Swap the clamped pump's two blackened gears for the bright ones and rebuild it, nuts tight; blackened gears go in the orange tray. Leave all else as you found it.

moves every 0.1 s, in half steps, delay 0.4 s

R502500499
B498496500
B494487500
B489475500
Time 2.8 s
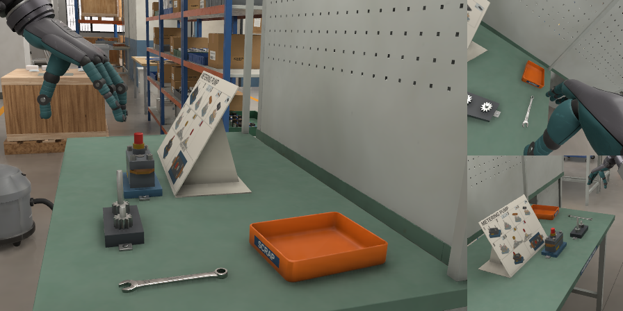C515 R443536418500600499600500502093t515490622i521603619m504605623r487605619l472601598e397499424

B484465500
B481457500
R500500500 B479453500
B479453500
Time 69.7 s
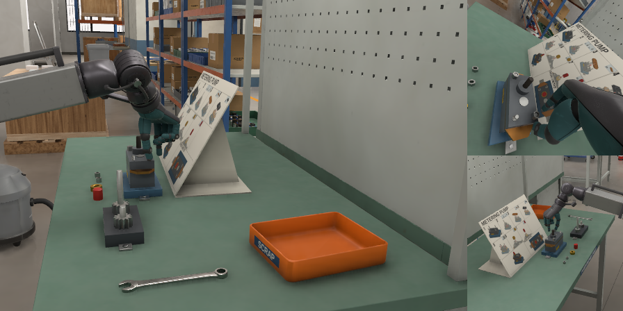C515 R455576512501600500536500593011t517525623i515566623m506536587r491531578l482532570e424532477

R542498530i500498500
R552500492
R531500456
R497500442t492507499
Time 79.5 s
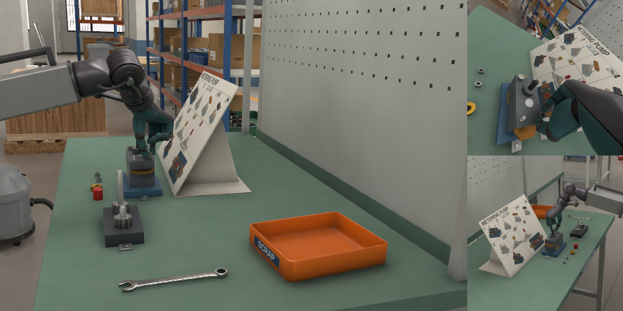C515 R451576512501600500536500593002t515534622i516564622m506536587r491531578l482532570e421532477

hold
Ri500498500
Ri501496499
Ri501495499
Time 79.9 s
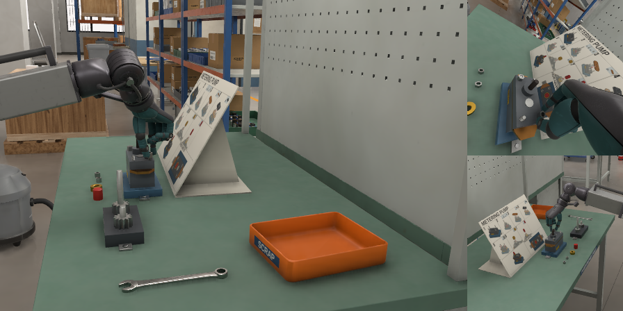C515 R451576512501600500536500593000t515536622i515566623m506536587r491531578l482532570e421531477

hold
Rt500501500i499505501
Rt501506498i500501500m500500498r500499498l501500499
Rt501511496i500496499m501498496r500499496l501499496
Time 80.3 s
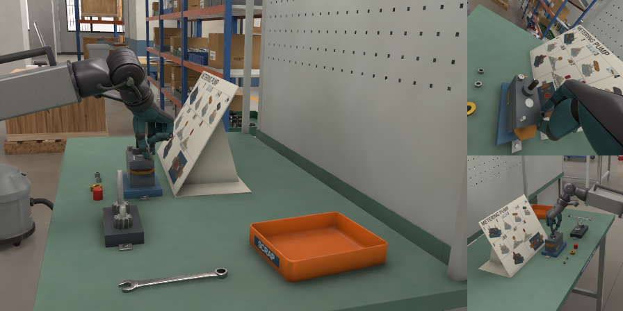C515 R451576512501600500536500593000t515534622i516561622m506536587r491531578l482532570e421532477

Rt501512496i501491498m501498496l502499496
Rm501498496r500499496l502499496
Rm500498496r500499496l502500496
Rm500498496r500499496l501499496
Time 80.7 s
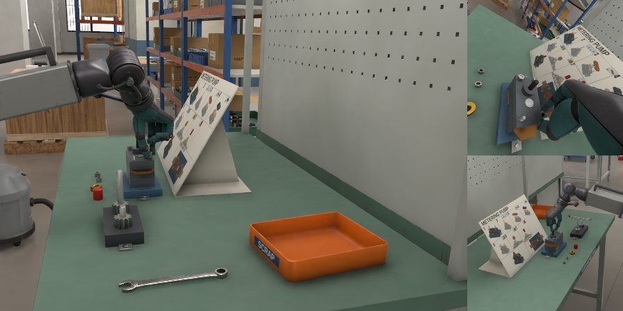C515 R451576512501600500536500593000t515536621i516563622m506536586r491531578l482532569e421532477

Rm500499496r500499496l501499496
R502498499m500499496r500499496l500499496
Rm500499496r500499496
R500496500m500499496r500499496
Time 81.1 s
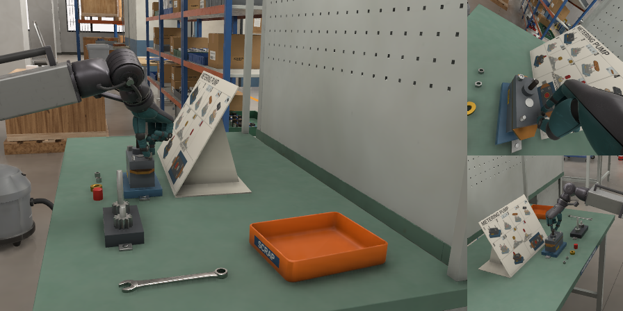C515 R451576512501600500536500593000t515538621i516561622m507534582r492530574l484531565e421532477

R500496500t502510496m500499496r500499496l500501499
R502496499
R502494499m500500497r500500496l500501499
R502494499
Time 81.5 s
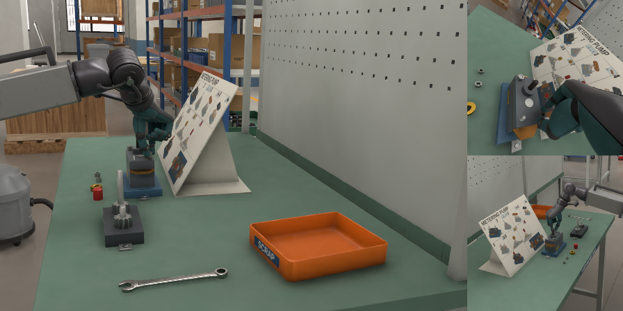C515 R451575512501600500536500593000t515537621i516561622m507532577r492529569l484530559e421531477

R501494497
R501490497t501509497i501492498m500500497r500501498
R501486497
R498476501
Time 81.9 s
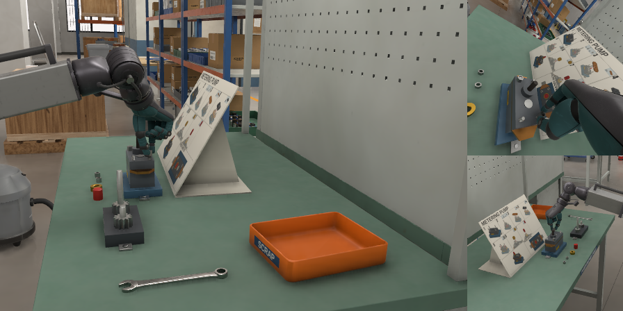C515 R451575512501600500536500593000t515538621i516561622m507532573r492528566l483531558e421531477

R492460510
R477452527
R457460550
R441476566
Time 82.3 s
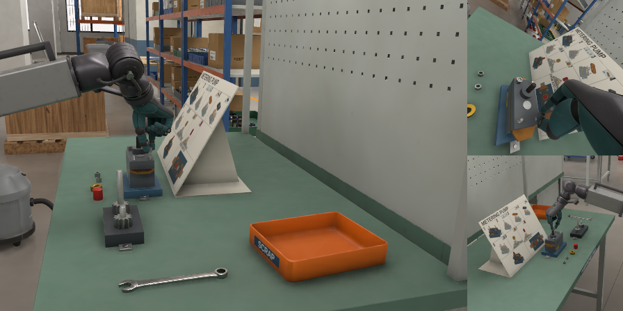C515 R451572512501600500536500593000t515538621i516562622m507532570r492529565l483531557e421529477

R433490569
R428496569
R427500568
R427500563
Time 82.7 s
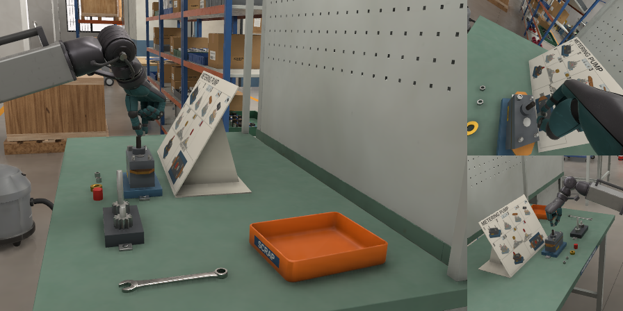C515 R444564520501600500536500593000t515538621i516562622m507532570r492529565l483531557e416522482

R425500560
R425506557
R426518554
R437542542
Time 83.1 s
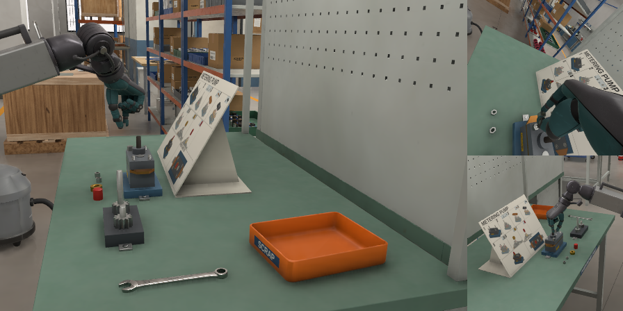C515 R429563535501600499537500593000t515538621i516562622m507532570r492529565l483531557e403521495

R459570525
R479592512501498502500
R494600502
R502596499
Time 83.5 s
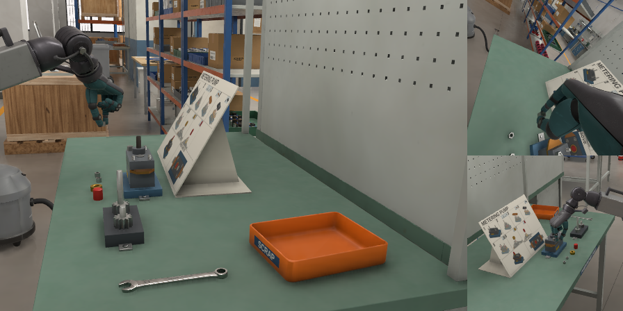C515 R413566548501600500536500593000t515538621i516562622m507532570r492529565l483531557e388523505

R503580498
R501562497
R501544497
R501526497
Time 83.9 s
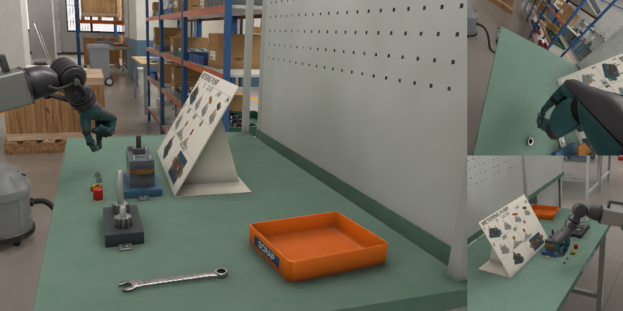C515 R408586550501600500536500593000t515538621i516562622m507532570r492529565l483531557e383538507

hold
hold
R502500499
hold
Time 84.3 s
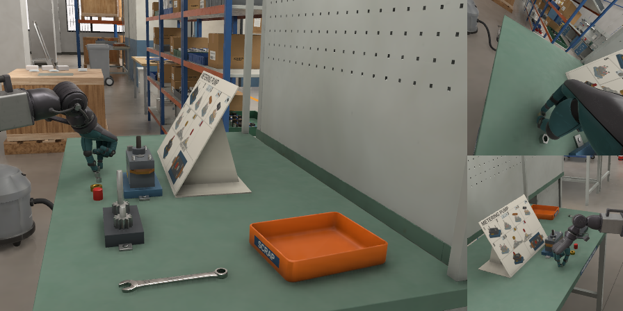C515 R408597550501600500536500593000t515538621i516562622m507532570r492529565l483531557e382550507

hold
Rt501506498i501494499
R502498499t500502499i500498499r500500499
Rt500499500i500501500r500501500
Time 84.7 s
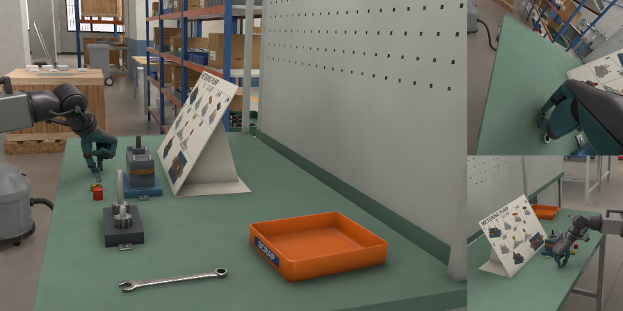C515 R408599550501600500536500593000t515538621i516562622m507532570r492529565l483531557e382551507

Rr499500500
Rt500499500i500501500r499500500
Rt500499500i500501500r500500499
Rt500497500i500503500
R503496498
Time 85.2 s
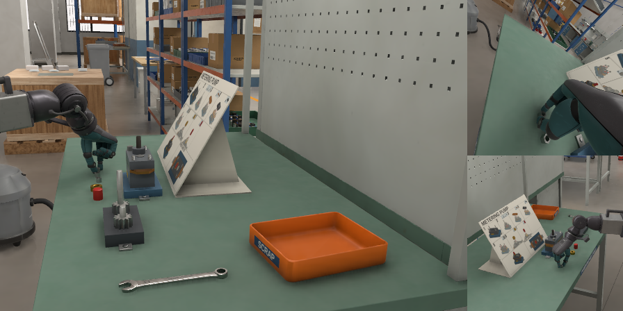C515 R408598550501600500536500593000t515538621i516562622m507532570r492529565l483531557e382551507

R503480498t500496500i499503500m500500503r500500503l500500502
R502460499t500493501i499503501m500502510r500499505l500499506
R501434497499500496500m500501508r500499506l499501507
R501416497497500492500m500501508r499502508l500500507
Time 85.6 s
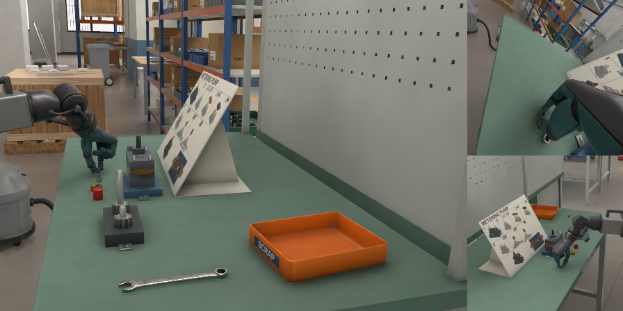C515 R408598550501600500536500593000t515536621i516564622m507532570r492529565l483531557e382551507

R500406500496500491500t500498500m499503508r499502505l500502508
R503404498495500489500i500499500r499502505l500501506
R518410488495500489500t500499500l500501505
R539420476497500488500m500501503r500501502
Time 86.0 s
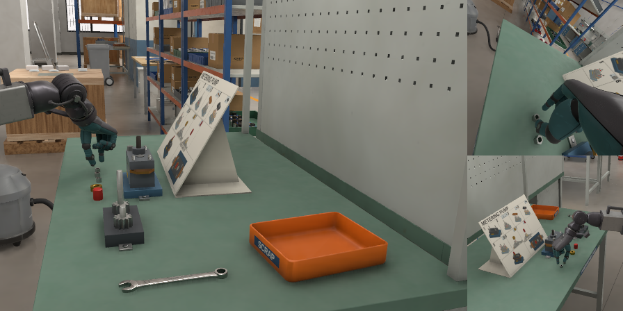C515 R408592550501600500536500593005t515531622i515568623m507533575r492529569l483530560e382544507

R561448462496500486500l500501502
R575478450494500487500
R584496442494500487500
R581508441497500488500
